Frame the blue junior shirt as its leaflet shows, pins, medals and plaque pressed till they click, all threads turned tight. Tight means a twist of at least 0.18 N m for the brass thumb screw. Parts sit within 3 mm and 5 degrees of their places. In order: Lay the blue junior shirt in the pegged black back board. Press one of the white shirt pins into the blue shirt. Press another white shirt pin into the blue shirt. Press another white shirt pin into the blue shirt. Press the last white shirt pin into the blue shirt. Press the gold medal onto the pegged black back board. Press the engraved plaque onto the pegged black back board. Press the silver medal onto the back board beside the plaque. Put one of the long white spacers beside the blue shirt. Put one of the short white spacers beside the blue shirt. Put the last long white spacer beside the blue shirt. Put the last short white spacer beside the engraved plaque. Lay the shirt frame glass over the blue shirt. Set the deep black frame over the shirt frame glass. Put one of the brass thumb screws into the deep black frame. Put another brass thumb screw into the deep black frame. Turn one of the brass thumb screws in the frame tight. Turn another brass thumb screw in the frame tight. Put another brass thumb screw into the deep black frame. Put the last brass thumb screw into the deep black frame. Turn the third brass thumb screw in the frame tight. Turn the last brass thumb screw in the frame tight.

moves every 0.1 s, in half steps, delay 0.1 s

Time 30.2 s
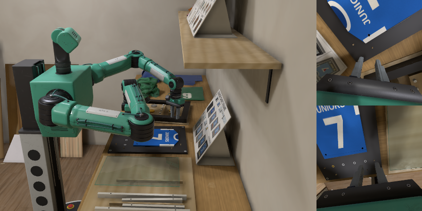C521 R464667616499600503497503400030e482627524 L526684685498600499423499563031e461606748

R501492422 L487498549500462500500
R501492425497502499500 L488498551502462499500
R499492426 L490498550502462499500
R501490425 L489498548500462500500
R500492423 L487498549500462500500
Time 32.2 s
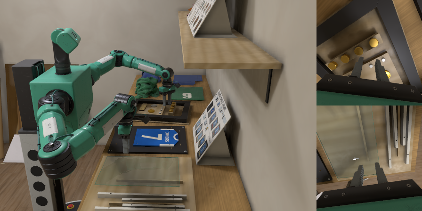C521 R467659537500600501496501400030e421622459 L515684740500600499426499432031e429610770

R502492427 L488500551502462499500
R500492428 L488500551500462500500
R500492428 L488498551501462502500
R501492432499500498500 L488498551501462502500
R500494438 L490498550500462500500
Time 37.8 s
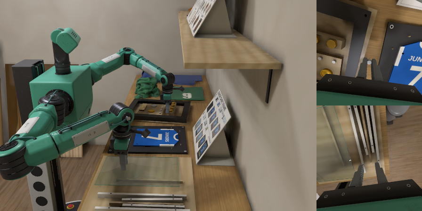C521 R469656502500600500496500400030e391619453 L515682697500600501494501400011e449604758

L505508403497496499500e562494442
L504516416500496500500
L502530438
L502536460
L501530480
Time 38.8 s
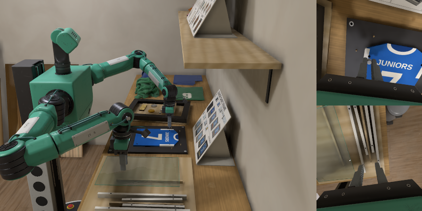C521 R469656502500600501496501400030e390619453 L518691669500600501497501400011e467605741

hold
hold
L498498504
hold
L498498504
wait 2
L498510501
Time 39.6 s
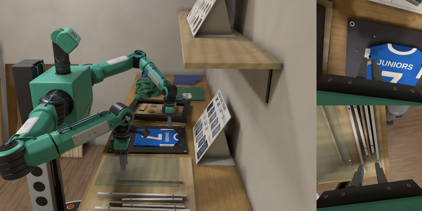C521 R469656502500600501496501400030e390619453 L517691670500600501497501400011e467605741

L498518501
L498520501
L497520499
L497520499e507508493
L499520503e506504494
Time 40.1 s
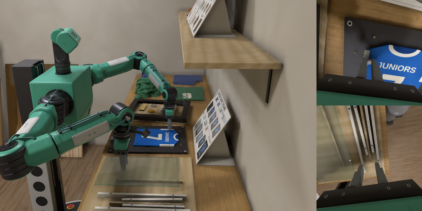C521 R469656502500600501496501400030e390619453 L518696669500600501497501400011e467608741

L499526503
L499526503
L498532504
L498536504
L498530504
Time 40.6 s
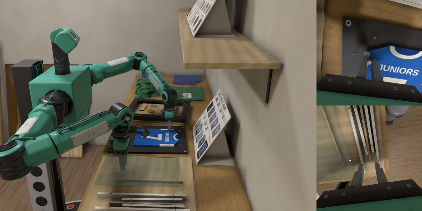C521 R468656502500600501496501400030e391619453 L518698669501600501497501400011e468609740

hold
hold
L498518504
L498510504
L498504504
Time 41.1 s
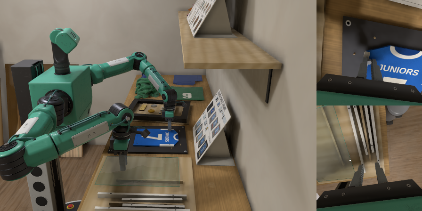C521 R468657502500600501496501400030e391619453 L518698669501600501497501400011e468609740

L499498503498498501514
hold
L498498501500500500500
hold
L496494501
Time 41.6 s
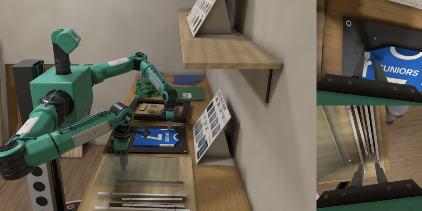C521 R469656502500600501496501400030e390619453 L518698669500600501497501400025e468609740

L497480502
L499462506
L498444516e486474512
L494438530500500500507e477470520
L493452550500502500500e464480536
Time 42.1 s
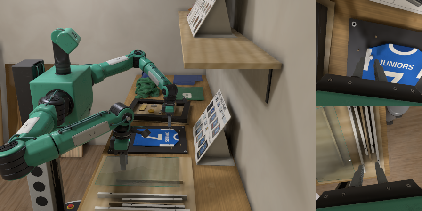C521 R469656502500600501496501400030e390619453 L517689671500600501497501400026e466605742

L490472569500504500500e458496542
L488490587500504500500e448506551
L486498603500504500500e440508554
L485500608500506500500
L485500608500506500500
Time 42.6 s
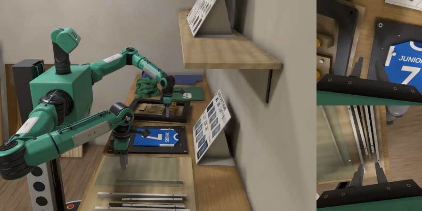C521 R469656502500600501496501400030e390619453 L514684696500600500493500400032e448604758

L487500607500504500500
L488500609500504500500
L487498607500506500500e440510532
L485498608503506501500e442506529
L485498608503506501500
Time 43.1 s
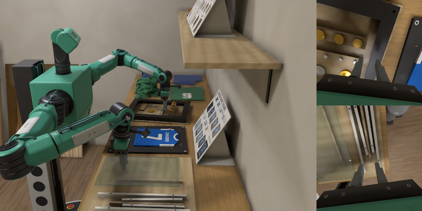C521 R469656502500600501496501400030e391619453 L511684726500600500488500401032e430609769

L486500605500506500500
L487502600500504500500
L489502591502504499500
L491506573
L491512556500502500500
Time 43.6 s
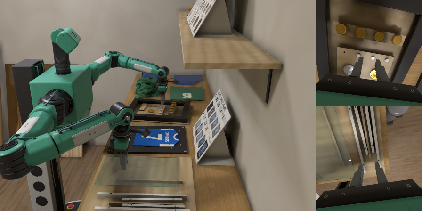C521 R469656502500600500496500400030e391619453 L508685750500600500484500401032e420613773

L495514537
L495510522
L497504509
hold
hold
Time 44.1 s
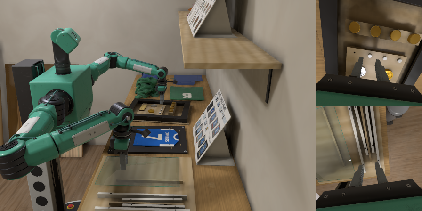C521 R469656502500600500496500400030e391619453 L507688757500600500483500401032e417614774

hold
hold
L498498497
L499498496
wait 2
L497498499
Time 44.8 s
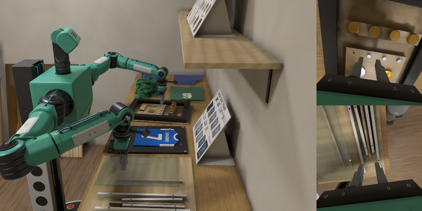C521 R469656502500600500496500400030e391619453 L507688756500600500483500401032e417614774

hold
L497506499
L497522499e508496497
L498532501e514494496
L500532500e512500497
L497528499502500499500
L496520501
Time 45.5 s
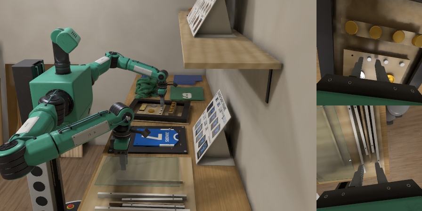C521 R469656502500600500496500400030e391618453 L507694756500600500483500401032e419614773

L497512499500500500500
hold
hold
L500498500500500500468
hold
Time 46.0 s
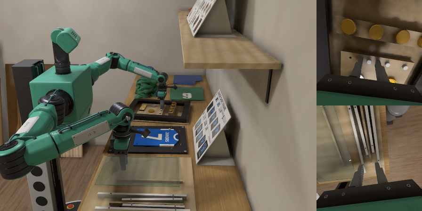C521 R469656502500600500496500400030e391618453 L507697756500600500483500401032e420615773

hold
L497498499
hold
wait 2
L498482501
L497464499
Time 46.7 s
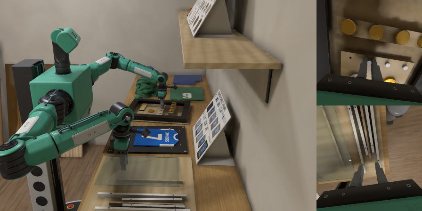C521 R469656502500600500496500400030e391618453 L507697756499600500483500401011e420615773

L498452497
L499450491
L500450478
L502452460
L502470438500498500500
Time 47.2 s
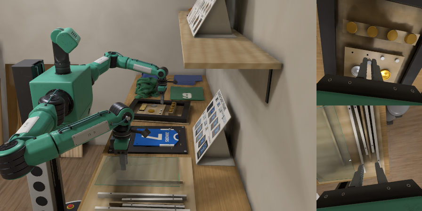C521 R469656502500600500496500400030e391618453 L507686754500600500483500401011e418614774

L505486420e531484489
L505496406500498500500e542478484
L504498397500496500500
L504500394500496500500
L504500394498496501500
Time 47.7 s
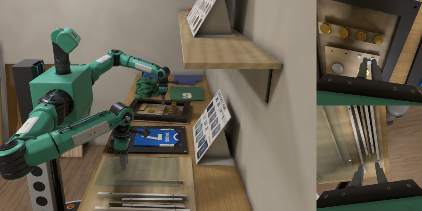C521 R469656502500600500496500400030e391619453 L509682732500600501486501401011e426610771

L504498394e561482469
L504498394499496498500e562482466
L505498396499496498500e566480459
L505500396
L505500396500496500500
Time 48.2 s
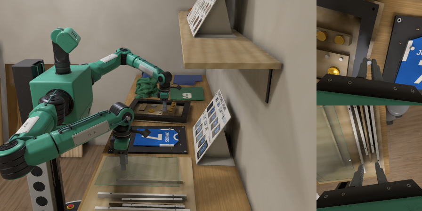C521 R469656502500600500496500400030e391619453 L511682701500600501489501401011e446604760

L504498394
L504498394498496501500e568488440
L505498396e568486433
L506500397499498498500e565490431
L505500396499496498500e561492429
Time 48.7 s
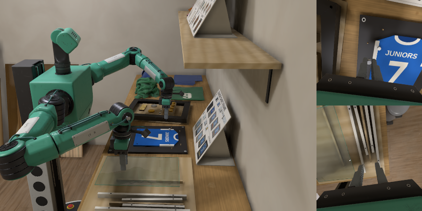C521 R469656502500600500496500400030e391619453 L513682675499600501492501400011e461601747

L505498396
L505498396500496500500
L506500397
L505502399499498498500e546500417
L504508408499498498500e540502419
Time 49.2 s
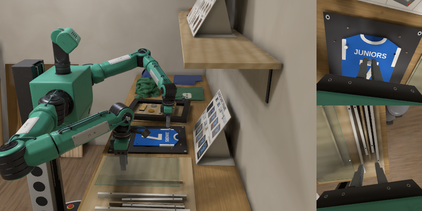C521 R469656502500600501496501400030e390619453 L515682646499600501496501400011e476601726

L503518421499496498500e534512427
L502530441e526522445
L500538464e518524459
L501532483
L500520493
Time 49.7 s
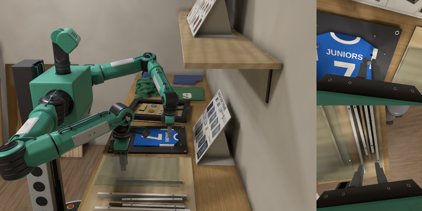C521 R469657501500600501496501400030e390619453 L516689626500600501498501400011e485603708

L498508497
hold
hold
hold
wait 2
L499498506
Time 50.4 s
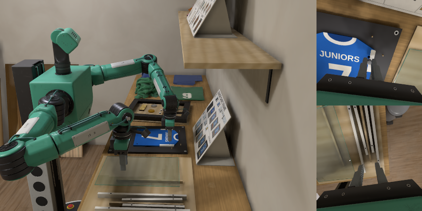C521 R469656502500600501496501400030e390619453 L516692625500600501498501400011e485605707

hold
L498498504
hold
hold
L498508501
L498516501
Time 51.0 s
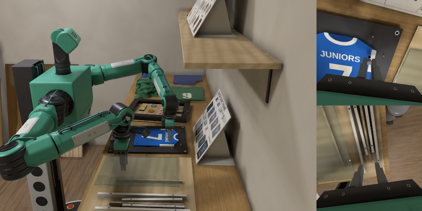C521 R469656502500600501496501400030e390619453 L516692625500600501498501400011e485605707

L497520502
L498518501
L498518501
L498520504
L499524503
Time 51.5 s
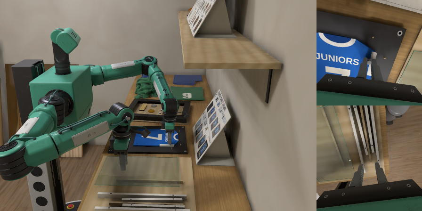C521 R468656502500600501496501400030e390619453 L516697625501600501498501400011e486608706

L499528503
L499532503
L498530504
hold
hold
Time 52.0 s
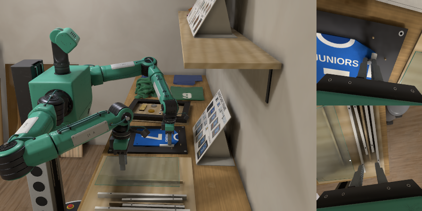C521 R468656502500600501496501400030e391619453 L516698625501600501498501400011e486610706

L498520504e503504491
L498510504
L498504504
L498500504501500502514
L499498503
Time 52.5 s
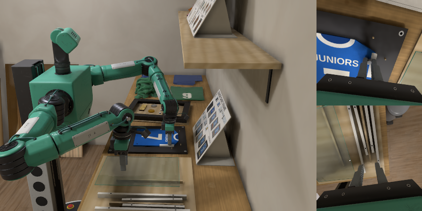C521 R469657501500600501496501400030e391619453 L516698625500600501498501400024e486609706

hold
hold
L497494502
L497480502
L498464504
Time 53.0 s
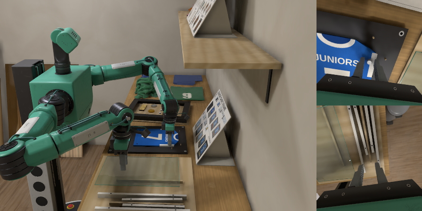C521 R469656502500600501496501400030e390618453 L516697625500600501498501400025e486608706

L498446516
L495438529500500500507
L493450548e479472545
L493470565500502500500e474480555
L491486585500504500500e467492570
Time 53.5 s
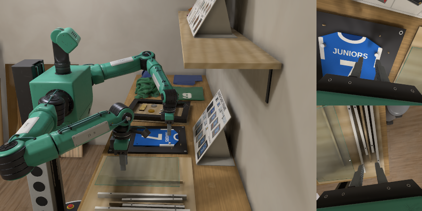C521 R469656502500600501496501400030e390618453 L516685633500600501498501400032e483602713

L489494599500504500500e459500582
L489500606500504500500e454504583
L490500608500504500500e449504582
L489500606500504500500e445504577
L489500606500504500500e444508571
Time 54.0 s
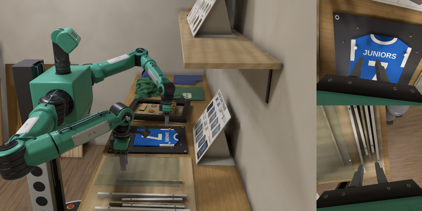C521 R469656502500600501496501400030e390619453 L513684663500600500493500400032e467601739

L489500606501504502500e441510567
L489498606501504502500e438510565
L487498607500504500500e436510559
L487500607500504500500
L489500606500504500500
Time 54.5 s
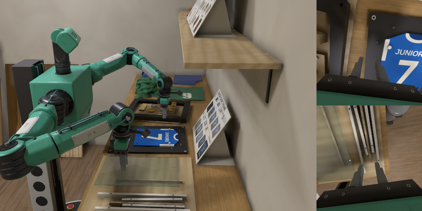C521 R469656502500600501496501400030e390619453 L510684691500600500489500401032e449604758

L490500605
L490498605502504499500e437512539
L489498606e437508535
L489498606501504502500
L490500605501504502500
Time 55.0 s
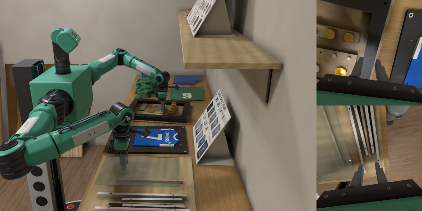C521 R469656502500600501496501400030e390618453 L508684717500600500486500401032e434607767

L490500598
L489502589502502499500
L491508570502502499500
L494514552
L496514534
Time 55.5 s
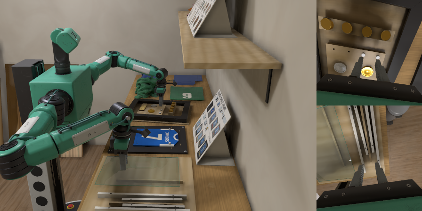C521 R468656502500600500496500400030e391619453 L505685741499600500484500401032e420612773

L497510521
L497504509500502500500
hold
hold
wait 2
L499498498
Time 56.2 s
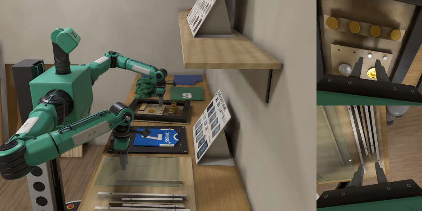C521 R469656502500600500496500400030e391619453 L505687745499600501483500401032e418614774

L499498496
hold
hold
hold
L497514499
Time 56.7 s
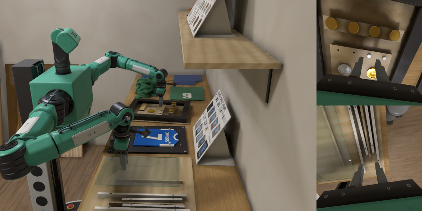C521 R469656502500600500496500400030e391619453 L505687744499600501483500401032e419614773

L498530501
L498534501e514500496
L498530501e514498496
L497524499e508498497
L497518499
